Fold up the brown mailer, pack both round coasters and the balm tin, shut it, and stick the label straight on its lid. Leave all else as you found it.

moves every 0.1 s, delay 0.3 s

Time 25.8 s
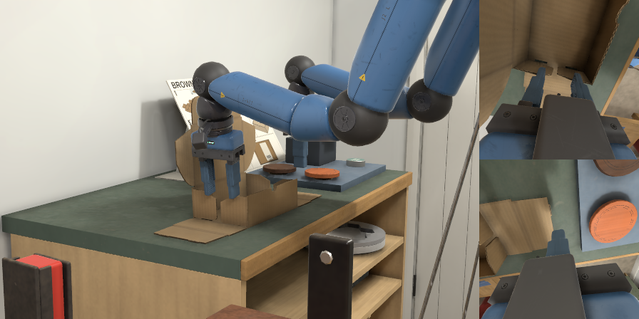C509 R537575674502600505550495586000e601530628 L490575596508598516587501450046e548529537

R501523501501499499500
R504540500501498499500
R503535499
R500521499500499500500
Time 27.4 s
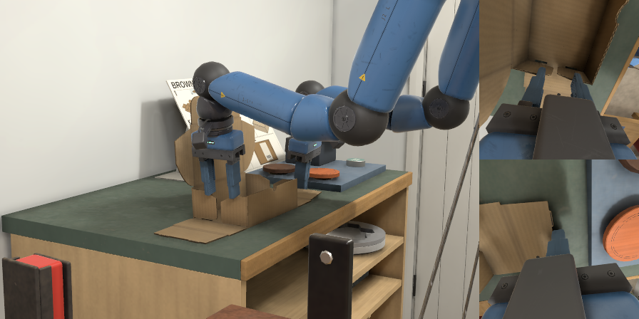C509 R537588673489598515548492587000e610533621 L490575596508598516587501450046e548529537

R495482492499507509500
R493475489496503506516
R491470487495501504500
R489468485495500503536
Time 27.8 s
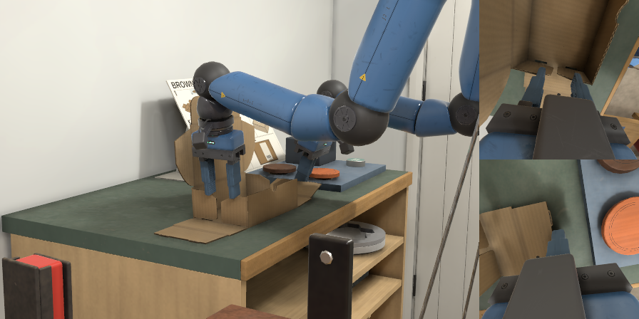C509 R536584671470592524556496583000e621535614 L490575596508598516587501450047e548529537

R486469481496500502500
R485473479498499501540
R483480476499499501540
R481487473499498500540
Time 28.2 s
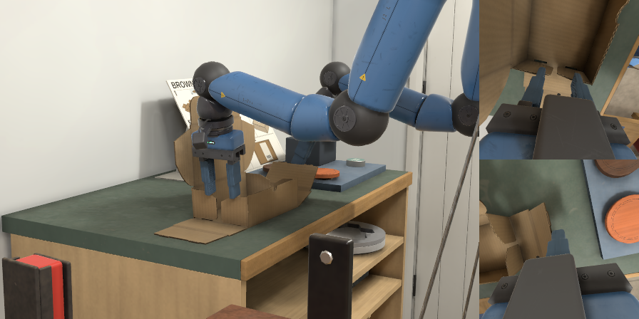C509 R533571666464591520558505581000e620535614 L490575596508598516587501450047e547529537

R479493471498496500536
R479500471496496501500
R481507475493498505500
R484513480490500510500
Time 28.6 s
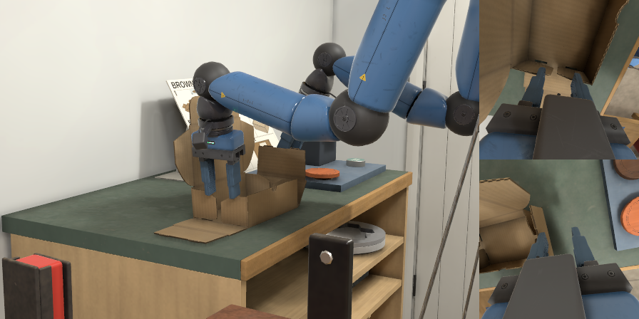C509 R526561656463591518557507582050e617535615 L490575596508598516587501450046e548529537

R487520485488501513500
R488523488487501514488
R489520490491501511500
R490516492497501507482
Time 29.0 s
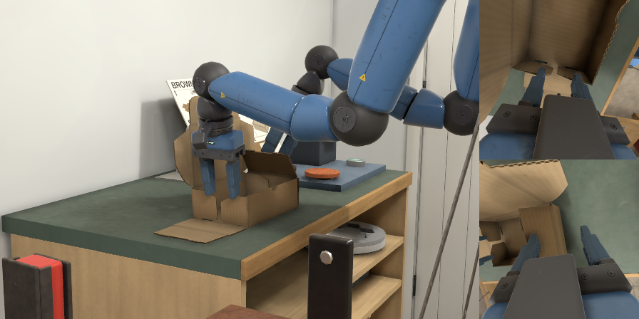C509 R518564644455589507553520582072e616535614 L490575596508598516587501450046e548529537

R491514496504501503500
R493514500509502501500
R493515502512502498500
R493516504514502496496
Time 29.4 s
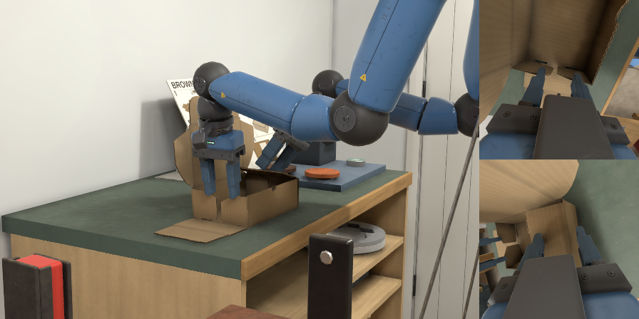C509 R514572640441581497550539577054e622535612 L490575596508598516587501450046e548529537

R493516506515502496500
R494516507516501496494
R494514507517500496500
R494511507517500496490
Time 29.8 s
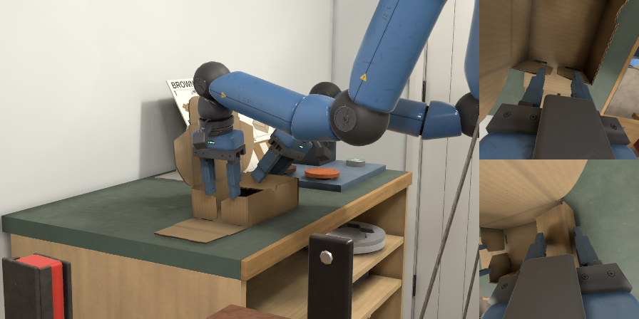C509 R512577640441580510552528581050e622535612 L491575596508598516587501450046e548529537

R496507507515501495500
R497503507513500495490
R499501508512500495490
R500500506510500495490
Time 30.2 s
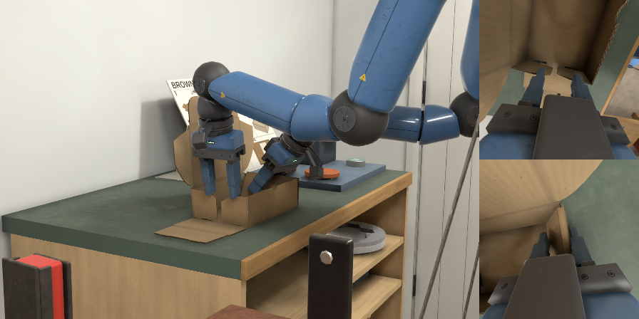C509 R509584643447578533554501584035e619535611 L491575596508598516587501450047e547529537

R501500505508500497490
R501500503506500499500
R501501503504501499500
R500502503503501499494 L502512499499500500509
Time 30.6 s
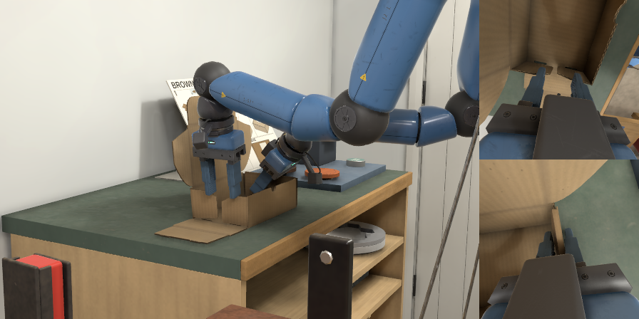C509 R510584646452575546553482583020e617535611 L491575596508598516587501450047e548529537

R500505503502501500500 L497512501499502500500
R501507503503501501506 L492510504500504500500
R502511503 L491503504500503500500
R502514502 L492495501500499501460
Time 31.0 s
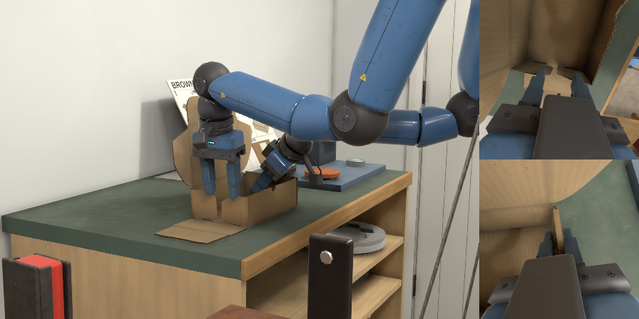C509 R510584646452573549551478583021e617535611 L491575596508598516587501450047e547529538

R503514502 L487488491499483503460
L482485480499468505460
L481489473499461504460
L480495471498459502500
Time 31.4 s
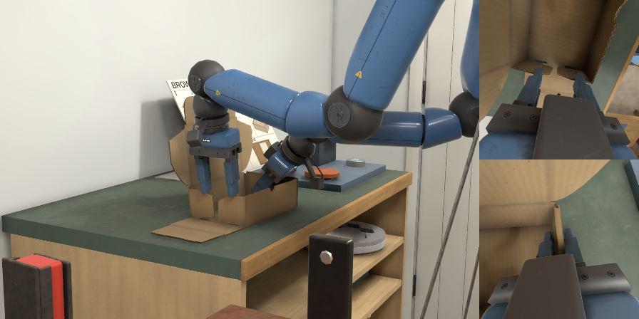C509 R510584646450571550552479583021e619535611 L489575596510598515585500447055e545528539

L478499470497459500460
L478503470496459499500
L479506471496459498500
L480509472495459498500
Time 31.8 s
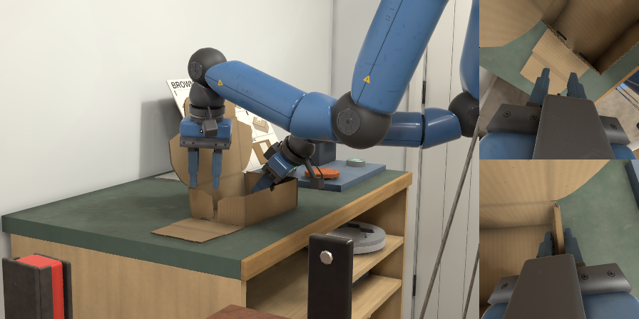C509 R510584646450571550552479583021e618535611 L481569585495599514600505502026e548530534

L481514473493459497500
L483517477493463496500
L490512487496478497500
L496504496498493499500
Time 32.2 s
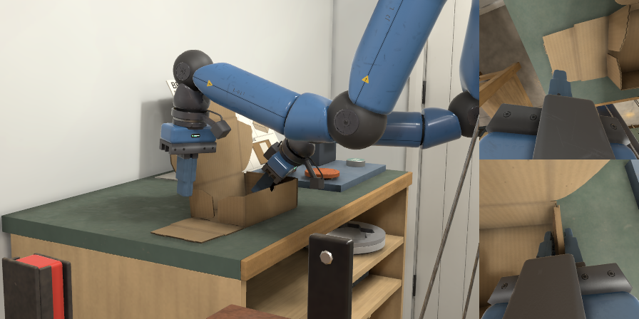C509 R510584646450571550552479583021e619535611 L472571571492600504579505561000e545529532

L499501500499499500500
hold
L499504501500501500500
L495523501500505500500
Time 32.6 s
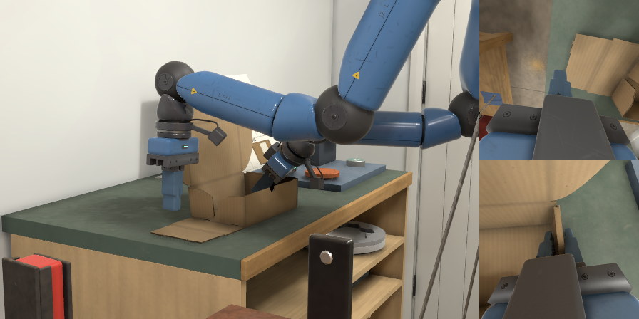C509 R510584646450571550552479583021e619535611 L468576564496600495553507584000e541528533

L492541501500508499500
L494536502500506499500
L498521503
L501510504500501501500
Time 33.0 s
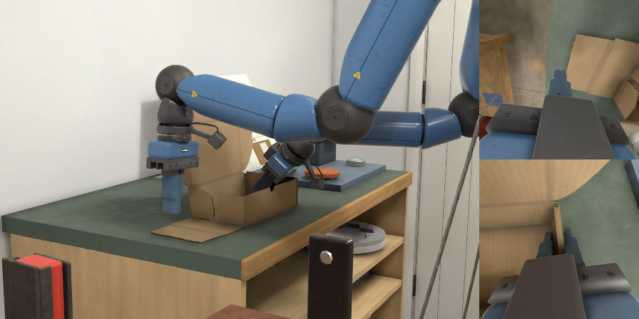C509 R510584646450571550552479583021e619535611 L467580565496600495556507583000e541528533

L502505505
L502502506
L502501506
L501499504502500502500
